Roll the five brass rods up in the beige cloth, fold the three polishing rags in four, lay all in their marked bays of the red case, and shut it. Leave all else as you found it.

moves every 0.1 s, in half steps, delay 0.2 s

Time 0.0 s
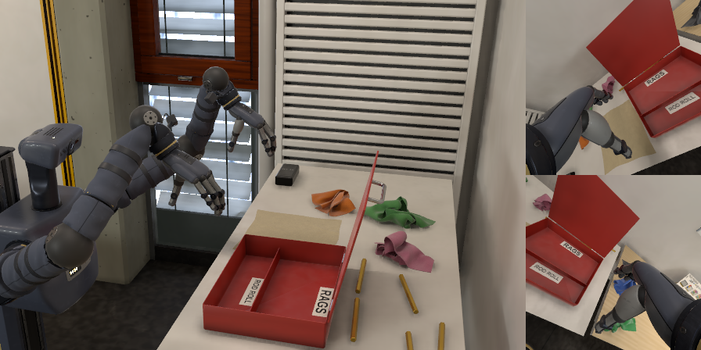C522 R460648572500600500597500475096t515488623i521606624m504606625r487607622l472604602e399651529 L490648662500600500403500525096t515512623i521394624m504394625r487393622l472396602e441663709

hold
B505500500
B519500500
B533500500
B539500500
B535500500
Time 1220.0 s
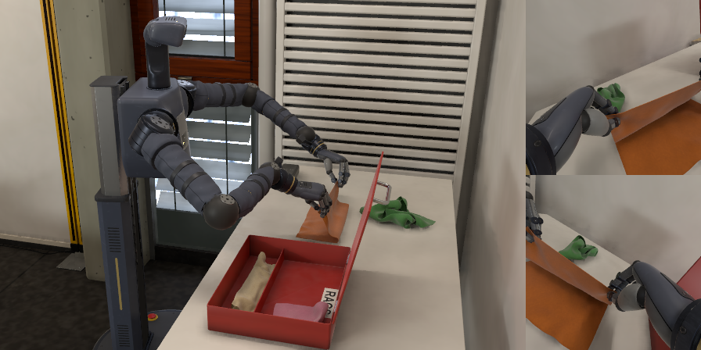C522 R545710694537591517593464487000t516545623i521556626m504552624r487548622l472550609e471674614 L566711748514587452412533533000t515457624i522447626m504448626r487453622l473451609e485655836

R480522505501502486500 L479524507492494486500
R480526505500504484500 L480524505493494488500
R480526505498504485500 L482526505493494488500
R481526504498504485500 L482526505493496488500
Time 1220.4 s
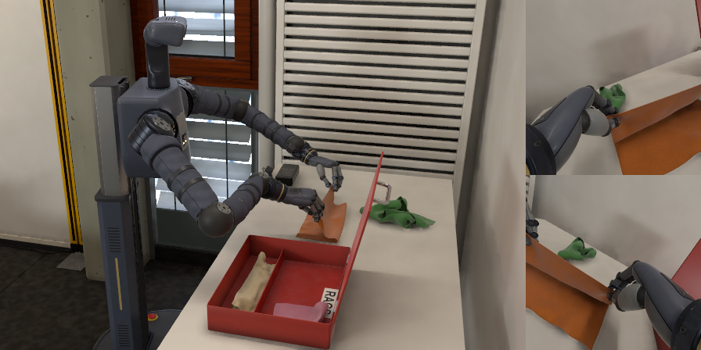C522 R541715695548586516588454486000t516545623i521556626m504552624r487548622l472550609e467680615 L561716750525582448414543527000t515458624i522448626m504448626r487453622l473451609e475671839

R481526504499502487500 L481526504493496488500
R481526504499502487500 L481526504493494488500
R483524503499504487500 L484526504493494488500
R488522502500502488500e492516509 L489522504495496491500
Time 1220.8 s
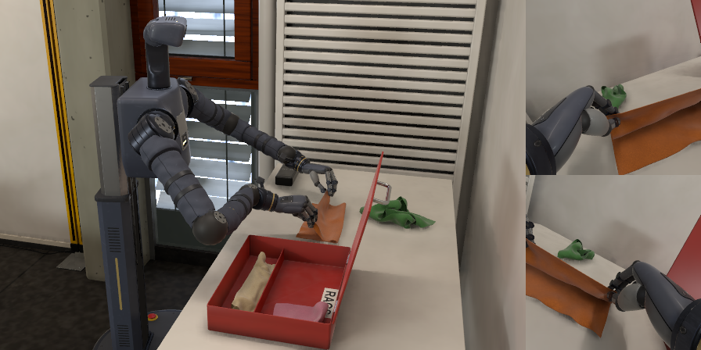C522 R537721696558581514582444484000t516545623i521556626m504552624r487548622l472550609e463687617 L558721751534576445418552522000t515458624i522448626m504448626r487453622l473451609e465685838

R492516502500502493500 L490516503496496493500
R496508500 L496508500
R497504499499500498500 L498504501
hold
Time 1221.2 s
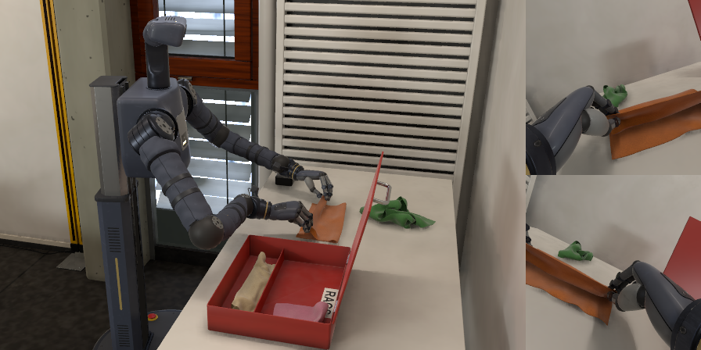C522 R535725697565575512576438483000t516545623i521556626m504552624r487548622l472550609e461691619 L555725752541572444421559516000t515458624i522448626m504448626r487453622l473451609e456696834

hold
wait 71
R497502499 L498502501
R497504499501500497500 L497504502499500498500
R496506500 L494504501498498497500
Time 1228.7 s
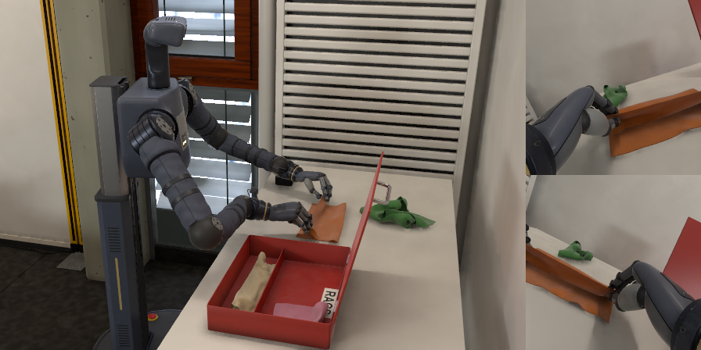C522 R534725697565575512576437483000t516545623i521556626m504552624r487548622l472550609e460691619 L555726752542571444421559516000t515458624i522448626m504448626r487453622l473451609e455697834

R494506501500502496500 L492506502500498496500
R494506501500502496500 L490508503500498496500
R494508501500500496500 L490508503498498497500
R496506500 L494506501
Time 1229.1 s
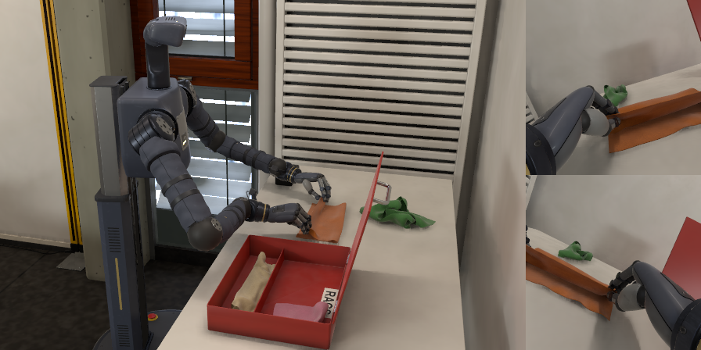C522 R534726697567573512574435482000t516545623i521556626m504552624r487548622l472550609e459692619 L554727752544570444422561515000t515458624i522448626m504448626r487453622l473451609e452699832

R496504500501500497500 L497504502499500498500
L497504502
hold
hold
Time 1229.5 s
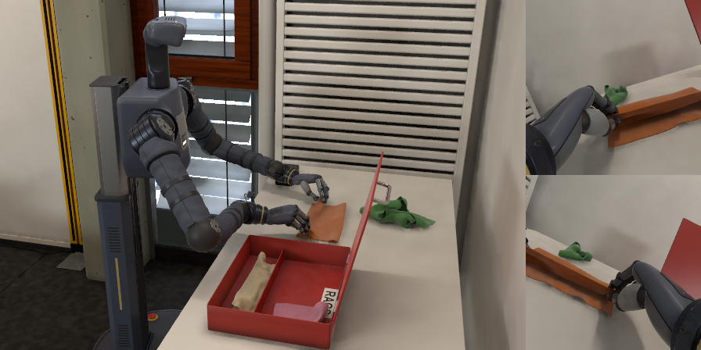C522 R533728697569572512573434482000t516545623i521556626m504552624r487548622l472550609e458694620 L552728752546568443423563514000t515458624i522448626m504448626r487453622l473451609e449702831

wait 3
R500500500
Ri499488495r500501500 Lt502482493i498513495
Rt501506497i500493497m500501500r500505500l500505501 Lt501490496i499506497m500501498r500495500l499495501
Rt500493501i500502499m500508501r500511501l500511501 Lt500504499i499495499m500493499r500487500l499490501
Rt499485502i500508500m500512502r500514500l500512500 Lt500512500i499489499m500488499r499484500l500484500
Rt499483502i500508500m500513502l500512500 Lt500515501i499489499m500488500r500488500
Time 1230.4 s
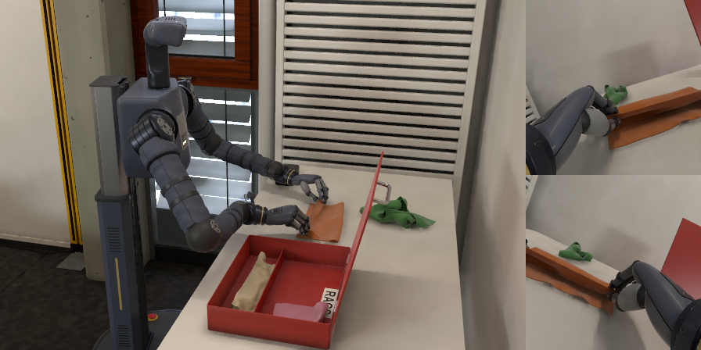C522 R533728697569572512572433482000t516545623i521556626m504552624r487549622l472551609e458694620 L552729752546568443423563514000t515458624i522447626m504448626r487452622l472450609e448702831

Rt500486501i500507500m500510501r500507499l501506499 Li500491500m500492501r501493500l501493499
Rt500495500m500504500l501504500 L500500500t500505500i500497500m500497500r501497500l500496500
Rt500499500i500501500m500500499 Lt500501500l500498500
Rt500502500i500499500m500498500 Lt500499500m500501500
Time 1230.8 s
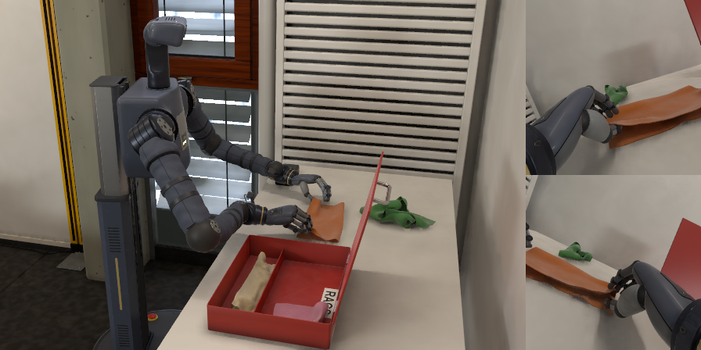C522 R533728697569572512572433482020t515529624i521564626m504565626r487563622l472565610e458694620 L552729752546568443423563514020t515470624i521436625m504436625r487437622l472435609e448702831

hold
hold
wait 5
R496500500 L496500500
R492500502 L492500502
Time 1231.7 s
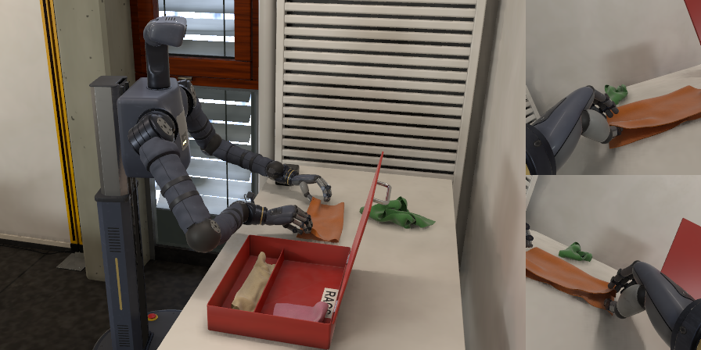C522 R533728697569572512572433482020t515529624i521564625m504564625r487565621l473566610e458694620 L552729752546568443423563514020t515471624i521436625m504436625r488435622l472433609e448702831

R488500502 L489498504
R486498503 L486498503
R484498504 L484500504
R484498504 L484498504
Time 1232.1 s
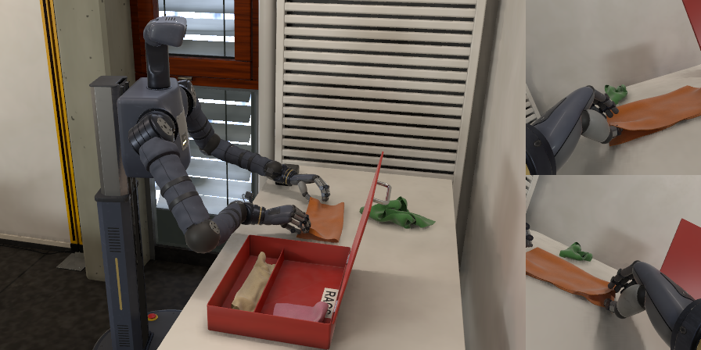C522 R531728698569572512572433482020t515529624i521564626m504564625r487565621l473566610e458694620 L550728753546568443423563514020t515471624i521436625m504436625r488435622l472433609e447702831

R484500504 L484498504
R486500503e501500502 L485498502
R487498505 L485498502
R487496505 L484500504
